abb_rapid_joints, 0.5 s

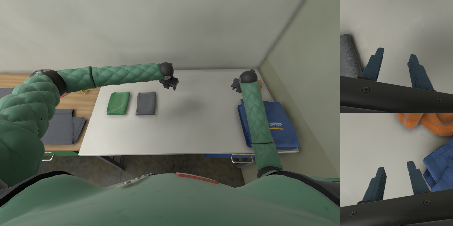R joints 10 24 -1 104 11 -87 30, 763 -463 959, 43 -20 -88, -43 -90 0, 38. L joints 65 31 -90 102 49 -69 52, 756 -9 986, 31 -15 -94, -42 -91 0, 44. Torso joints 930. Base. Head 0 58. Camera 133 -2 1674, 52 0 -85, 0 -100 0
T_ROB_R: MoveAbsJ [9.5,23.8,-1.1,103.5,10.8,-86.6,29.9], vmax, fine, tool0;
T_ROB_R: g_MoveTo 38.2;
T_ROB_L: MoveAbsJ [64.6,30.5,-90.2,102.1,49.4,-68.9,52.3], vmax, fine, tool0;
T_ROB_L: g_MoveTo 43.8;
Set_torso [930.2];
Set_base [0.0,0.0,0.0];
Set_head [0.0,58.0];

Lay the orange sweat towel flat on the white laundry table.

T_ROB_R: MoveAbsJ [10.3,24.2,0.2,101.3,10.7,-86.0,30.4], vmax, fine, tool0;
T_ROB_L: MoveAbsJ [64.6,30.6,-90.2,102.1,49.4,-68.9,52.3], vmax, fine, tool0;
Set_head [0.1,58.0];
